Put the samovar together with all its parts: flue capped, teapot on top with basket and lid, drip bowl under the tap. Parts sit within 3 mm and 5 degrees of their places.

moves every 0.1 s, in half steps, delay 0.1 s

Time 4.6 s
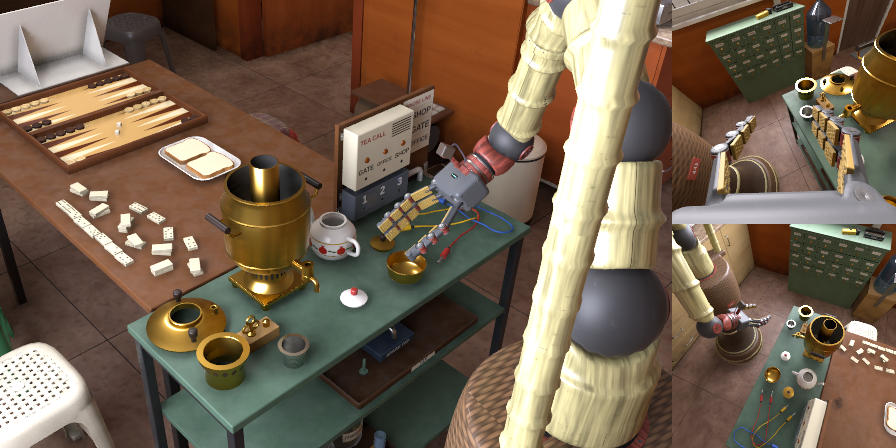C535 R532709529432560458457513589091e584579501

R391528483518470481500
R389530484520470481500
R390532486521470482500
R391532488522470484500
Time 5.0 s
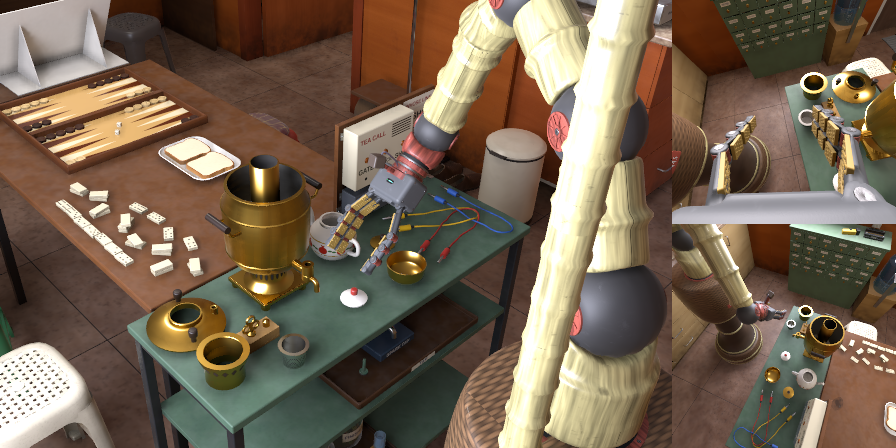C535 R512715527449573454442510581091e570580499

R394532491522470486500
R395532494524470485500
R396534496524472485500
R396538501525472487500
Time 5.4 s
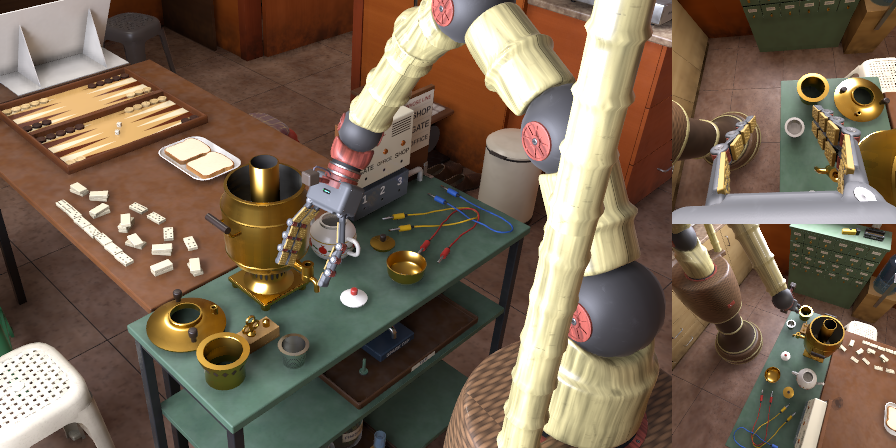C535 R490722526467584457427506568091e551584496

R396540505526472489500
R396542512526472489500
R399544517527472491500
R400548521527472491500
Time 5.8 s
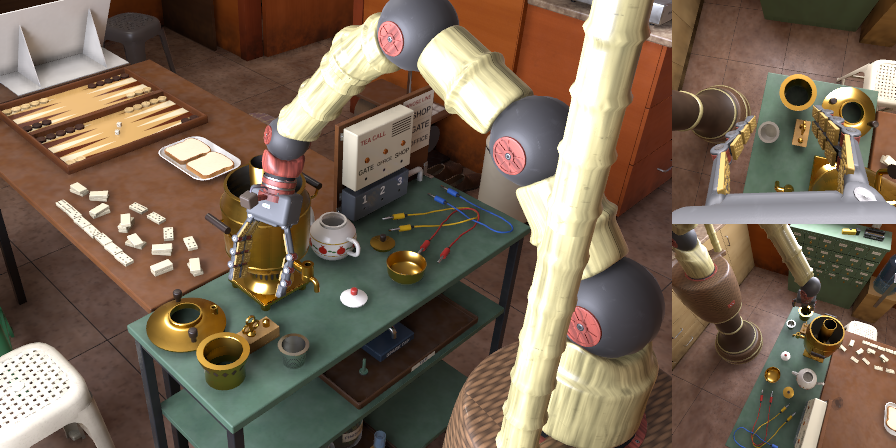C535 R465732528485594469414503550091e529596492

R403550528527474493500
R406552534525476494500
R411556540526478495500
R415558545524478496500
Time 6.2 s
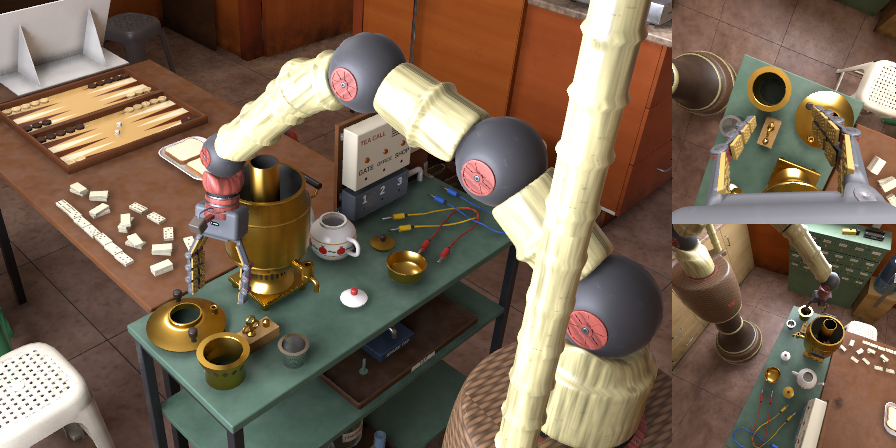C535 R448741533494598481407501536091e517607491

R421560549524480496500
R428558555523482497500
R441552551519488498500
R459540541513492501500
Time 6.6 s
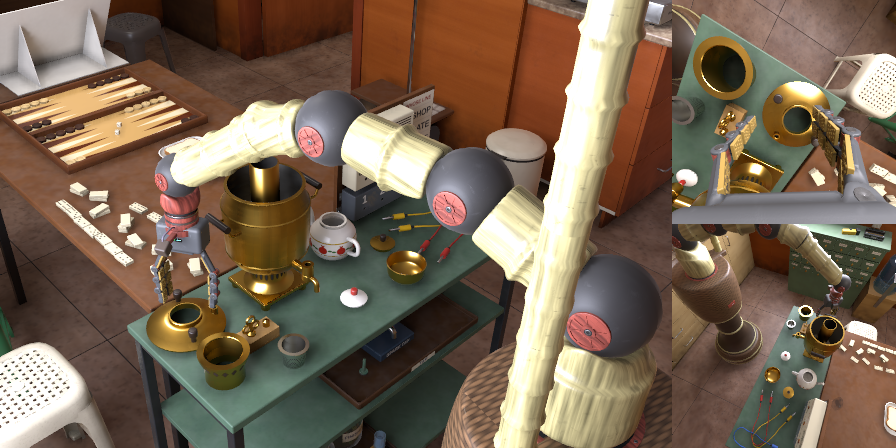C535 R429755544500600497403501523091e504634490

R480524526509496501500
hold
hold
R507494501501500502500
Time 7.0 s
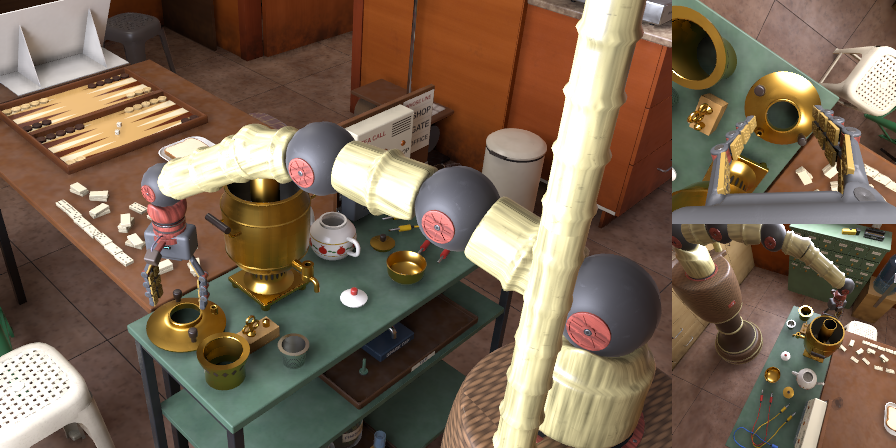C535 R426758548500600501402500521091e502641490

hold
R505502502
R507510510
R512520517
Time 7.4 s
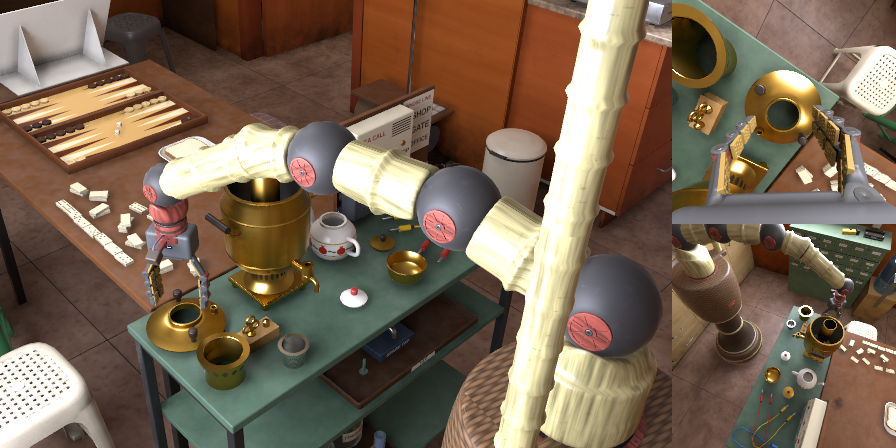C535 R426759548500600501402500521091e503642491

R511530515
R507536506
R504536498
R505530496503498501500
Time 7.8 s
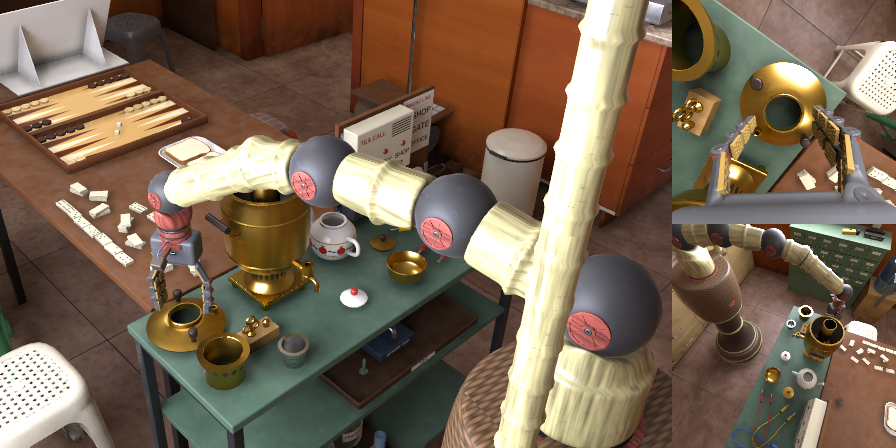C535 R427766551500600501402500521091e503648492

R506516498
R506504498
hold
R504494498500500500469
hold
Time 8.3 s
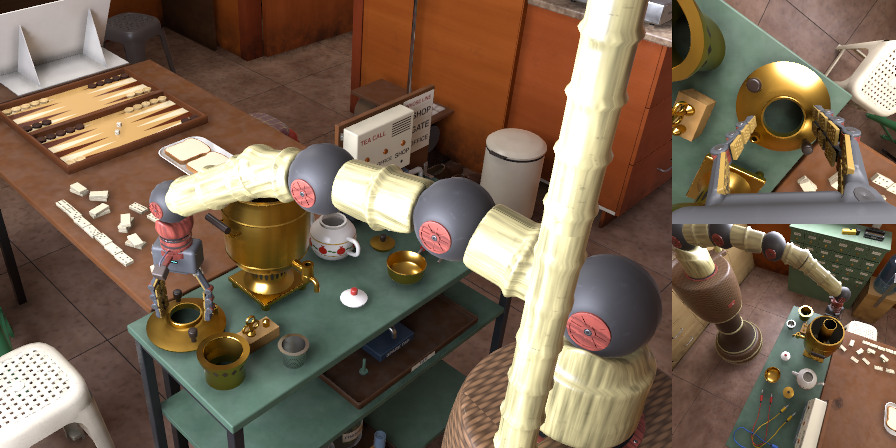C535 R427770551500600502402499520091e503652492

hold
hold
hold
hold
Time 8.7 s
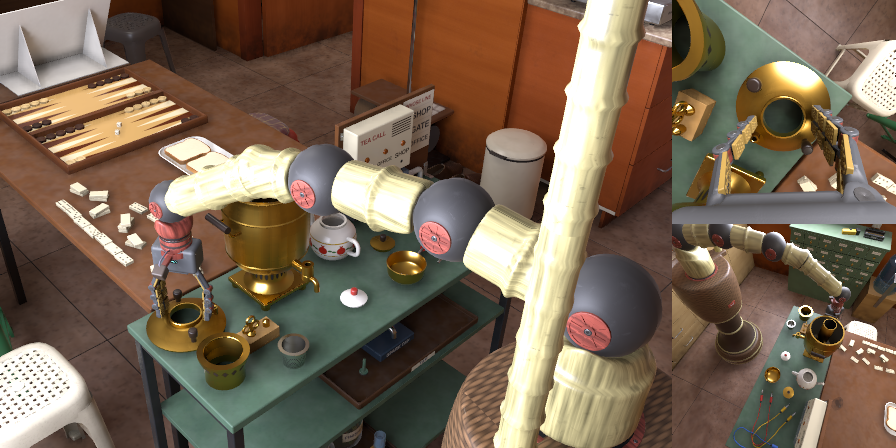C535 R427770551500600502402500520085e503652492

hold
hold
hold
hold
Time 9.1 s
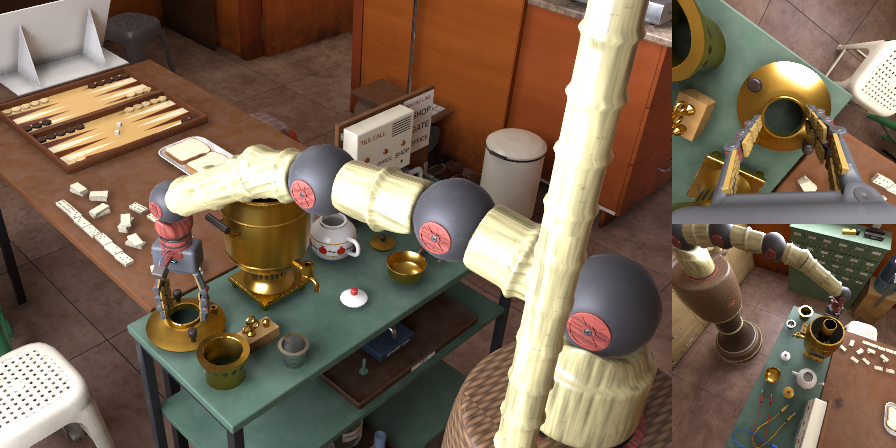C535 R427770551500600502402500520070e503652492

hold
hold
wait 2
R506494498
R507492497
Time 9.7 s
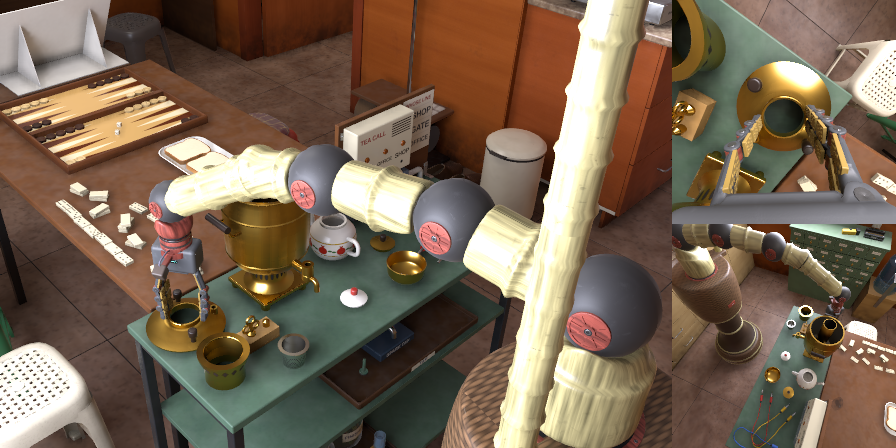C535 R427770551500600502402500520070e503652492

R509490496
hold
hold
hold
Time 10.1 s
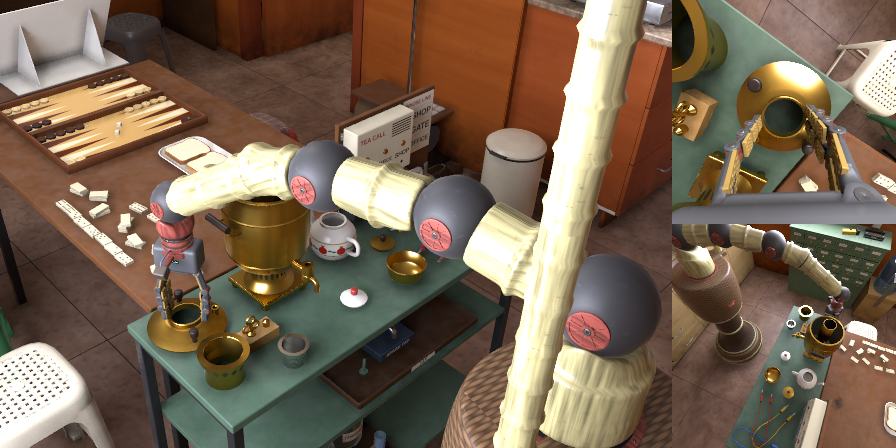C535 R428769551500600502402499520070e503650492

hold
R503474497
R503450497500502500500
R497418493500506500500
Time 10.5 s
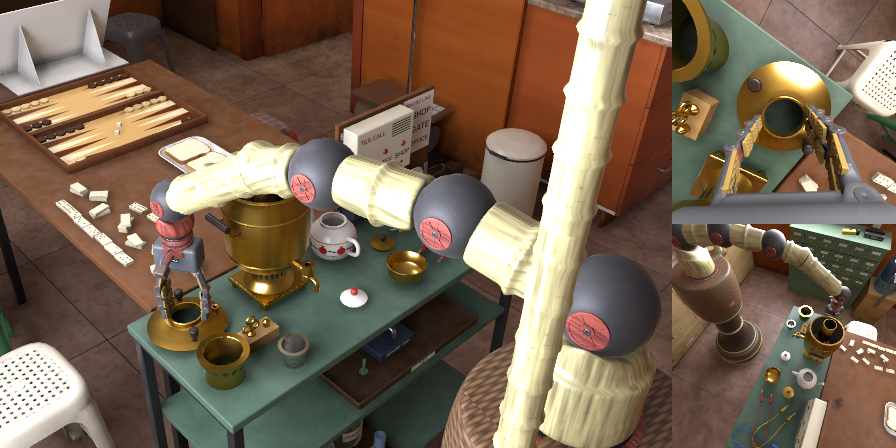C535 R428767550500600502402499520070e503649492

R496400484498510501500
R490384481498514501500
R490378481500518500500
R490378481500524500500
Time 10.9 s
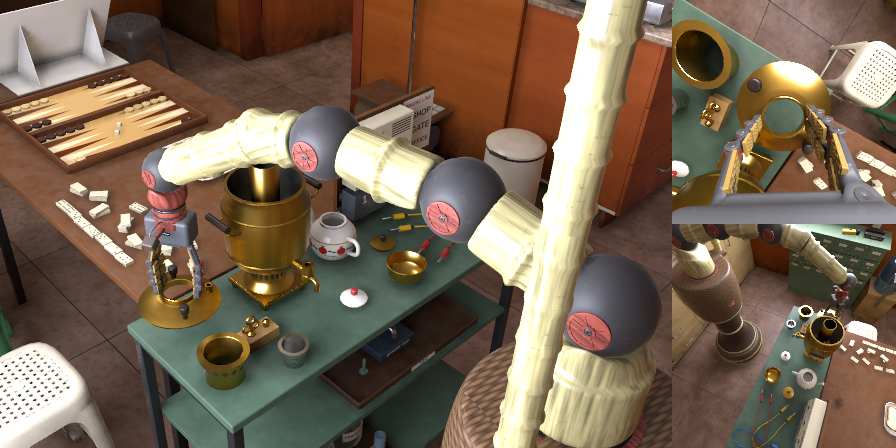C535 R426745547499600502404499529070e504631489

R495378483498526501500
R499374487497528499500
R504374494497530499500
R511374500500532500500
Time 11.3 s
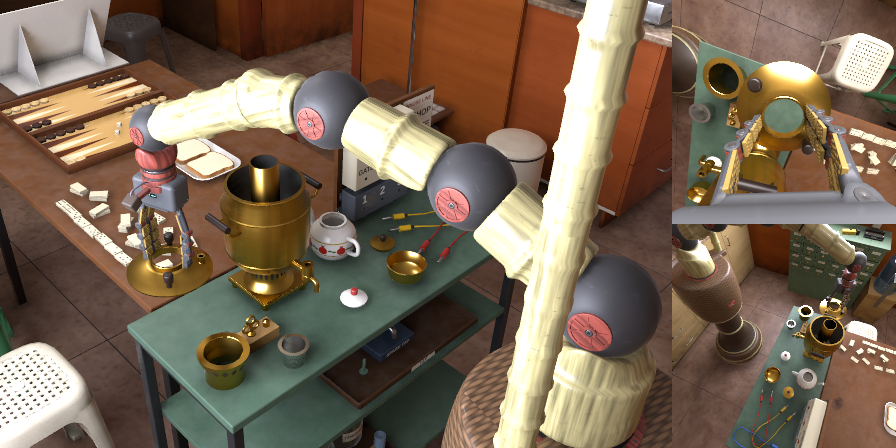C535 R425721545500600501412499547070e506617486

R518376507500534500500
R530380515500536500500
R541386526498538501500
R553394538500540500500
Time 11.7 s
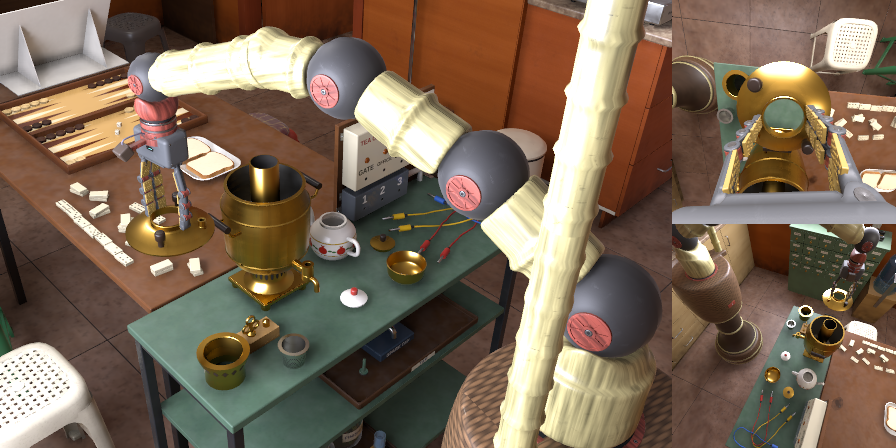C535 R429698548499600501426499567070e512604484

R563404547500540500500
R573420554499540498500
R582434561499538498500
R588450569500536500500
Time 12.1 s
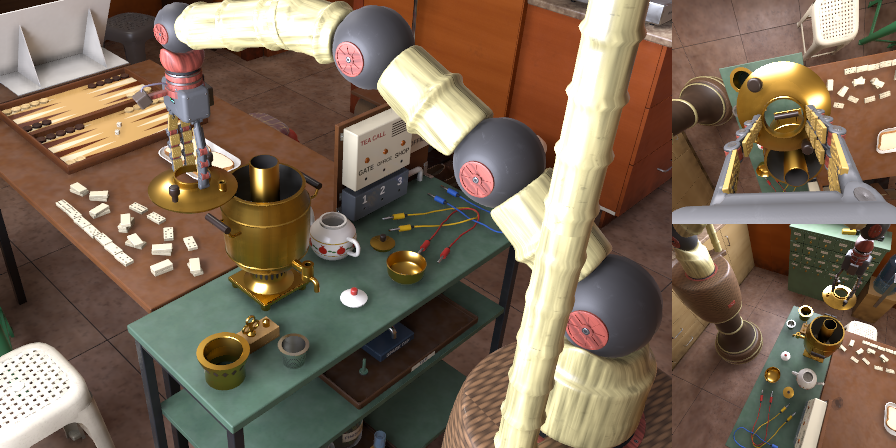C535 R443683558500600501448499585070e521595488

R591462572500534500500
R596478572500534500500
R595488570501532497500
R594500569501528497500
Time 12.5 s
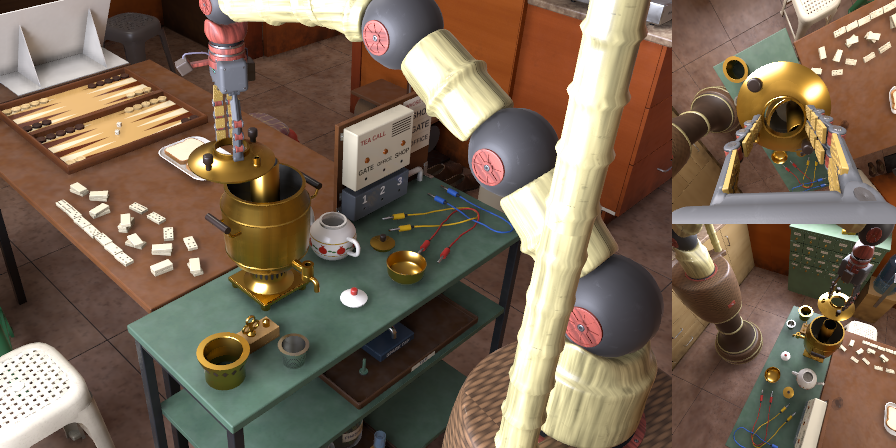C535 R459678571500600501467499594070e528592492

R586506565502526499500
R572512552502522499500
R552510536502516499500
R527504517
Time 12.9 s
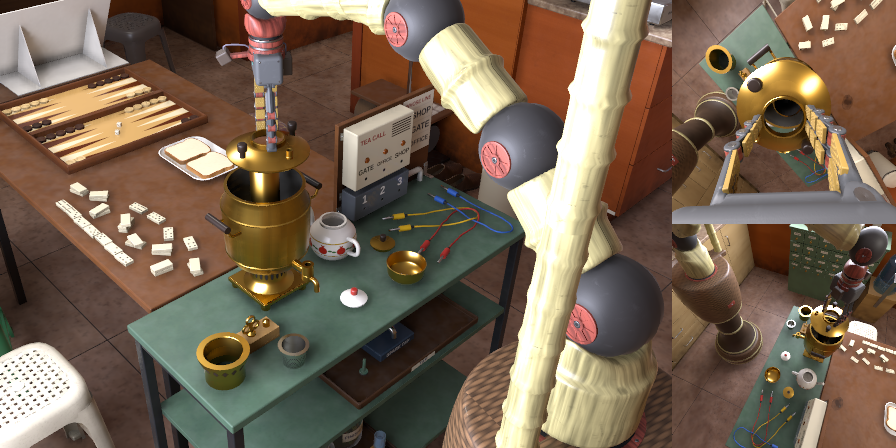C535 R474680584501600501483499599070e536592498

R510498504500504500500
hold
R503494497500500500500
hold
